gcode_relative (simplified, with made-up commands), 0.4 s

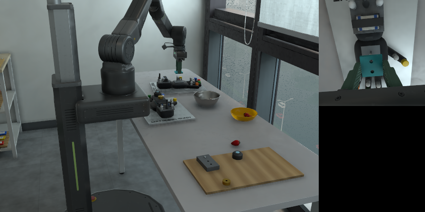R 498 460 113, 0 0 -100, 13 99 0, 41. Base. Camera -165 -1411 637, 26 90 -35, 96 -28 0

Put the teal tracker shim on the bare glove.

G91 G1 X-0.1 Y-0.4 Z-5.6 A0.0 B0.0 C0.0 S1.3
